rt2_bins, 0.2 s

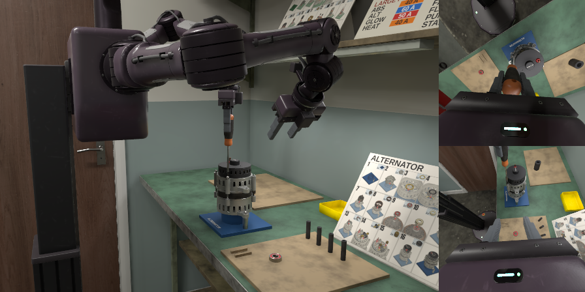R 432 -270 365, 0 71 -71, 100 0 0, 50. L 415 13 349, 0 0 -100, 56 83 0, 33. Base. Camera -87 -1055 494, 40 90 -17, 91 -40 0

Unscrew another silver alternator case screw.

0 128 128 128 128 128 128 140 128 128 132 128 128 96 201 128 128 128
